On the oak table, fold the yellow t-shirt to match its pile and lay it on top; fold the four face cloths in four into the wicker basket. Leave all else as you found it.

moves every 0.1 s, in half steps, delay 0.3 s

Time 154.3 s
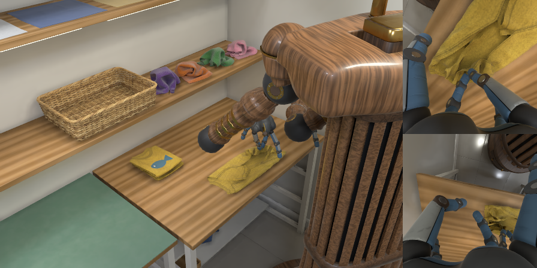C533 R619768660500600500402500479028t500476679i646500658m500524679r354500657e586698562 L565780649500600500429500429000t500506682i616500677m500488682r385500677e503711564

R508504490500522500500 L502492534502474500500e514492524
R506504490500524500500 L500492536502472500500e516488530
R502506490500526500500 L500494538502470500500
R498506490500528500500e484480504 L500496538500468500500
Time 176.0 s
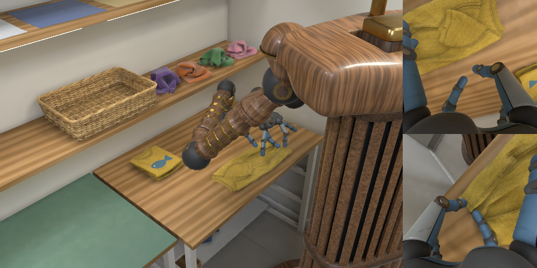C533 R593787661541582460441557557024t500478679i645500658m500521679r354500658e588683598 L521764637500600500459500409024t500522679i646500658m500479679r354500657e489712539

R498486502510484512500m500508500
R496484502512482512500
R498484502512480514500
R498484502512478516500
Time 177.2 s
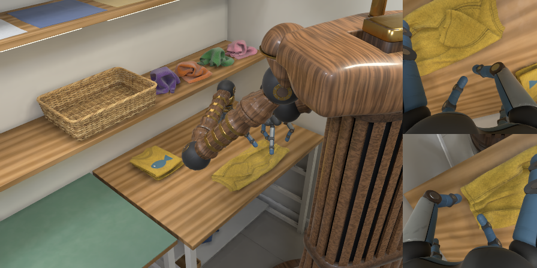C533 R590779663522597495409523535060t500460679i645500658m500540679r354500657e574680567 L521764637500600500459500409024t500522679i646500658m500479679r354500657e489712539

R510486486514480516500
R510488484512480516500
R510490486512480514500e506510468
R510490488510482512500
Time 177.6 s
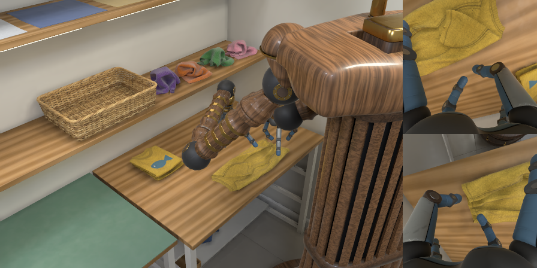C533 R591776661509599509402507519060t500460679i645500658m500540679r354500657e574682554 L521764637500600500459500409024t500522679i646500658m500479679r354500657e489712540

R510490488508486512500
R510492488508488510500
R506494490506490508500
hold
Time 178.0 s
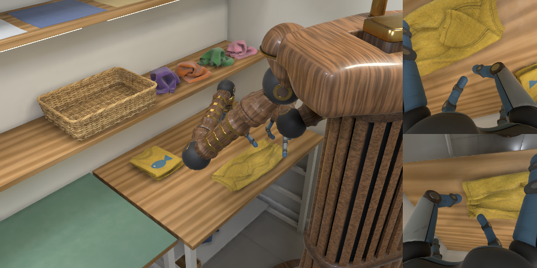C533 R592774659496598518400496505060t500460679i645500658m500540679r354500657e575684546 L521764637500600500459500409024t500522679i646500658m500479679r354500657e489712540

hold
hold
hold
Re504508502
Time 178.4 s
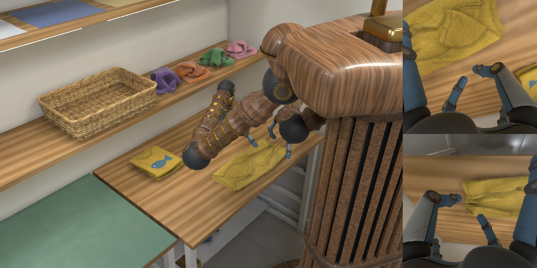C533 R593773657489597522401490497060t500460679i645500658m500540679r354500657e577686542 L521764637500600500459500409024t500522679i646500658m500479679r354500657e489712540

R504498498e520532494
Re536552488
Re544558490
Re548558492
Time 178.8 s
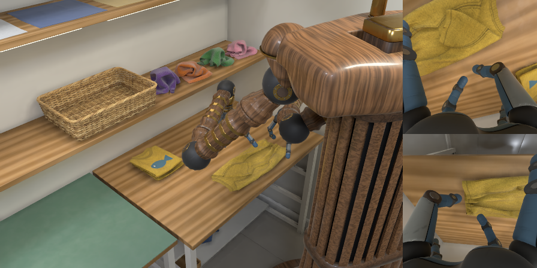C533 R593773657489597522401490497060t500460679i645500658m500540679r354500657e577687542 L521764637500600500459500409024t500522679i646500658m500479679r354500657e489712540

Re550556496
Re550554498
Re552554500
Re552552504
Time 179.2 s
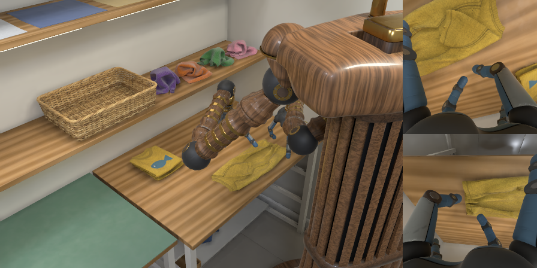C533 R593773657490597522401490498060t500460679i645500658m500540679r354500657e586699539 L521764637500600500459500409024t500522679i646500658m500479679r354500657e489712540

Re554548506
Re556546510
Re556544512
Re556542514
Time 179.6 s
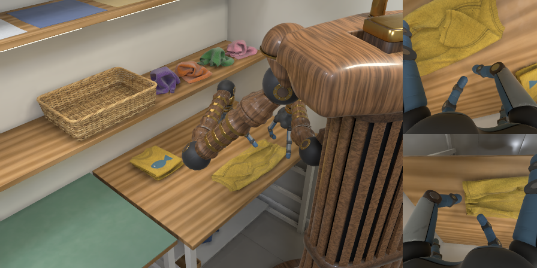C533 R593773657490597522400490498060t500460679i645500658m500540679r354500657e598711538 L521764637500600500459500409024t500522679i646500658m500479679r354500657e489712540

Re556538516
Re558536520
Re558534522
Re556532522
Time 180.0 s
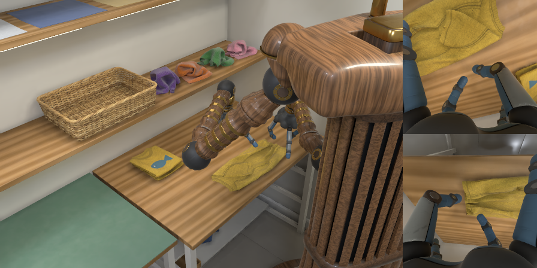C533 R593773657490597522400490498060t500460679i645500658m500540679r354500657e610720539 L521764637500600500459500409024t500522679i646500658m500479679r354500657e489712540

Re556528524
Re554524526
R502498500e552522526
Re550520528
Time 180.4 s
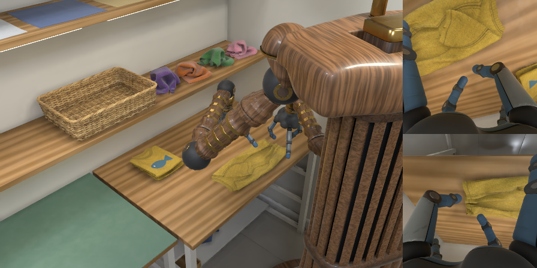C533 R593773657490597522400490498060t500460679i645500658m500540679r354500657e624728543 L521764637500600500459500409024t500522679i646500658m500479679r354500657e489712540

Re548516526
Re542512524
R502500498e538510524
Re534510522
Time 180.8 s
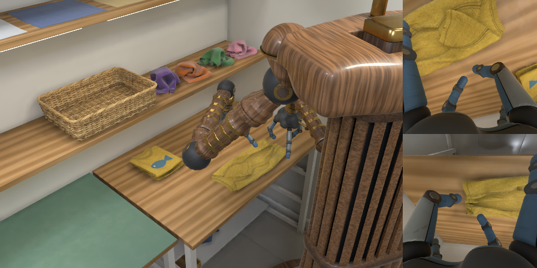C533 R593773657490597522400490498060t500460679i645500658m500540679r354500657e636733548 L521764637500600500459500409024t500522679i646500658m500479679r354500657e489712539

Re528506520
Re524504516
Re520504514
Re516504514
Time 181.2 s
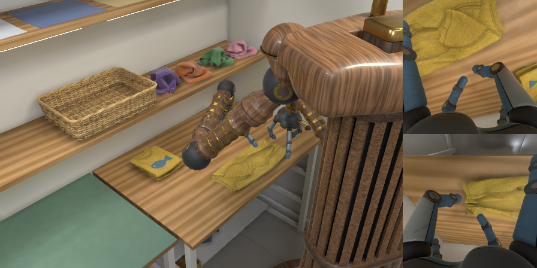C533 R593773657490597522400490498060t500460679i645500658m500540679r354500657e646736553 L521764637500600500459500409024t500522679i646500658m500479679r354500657e489712539

hold
Re512500510
hold
hold
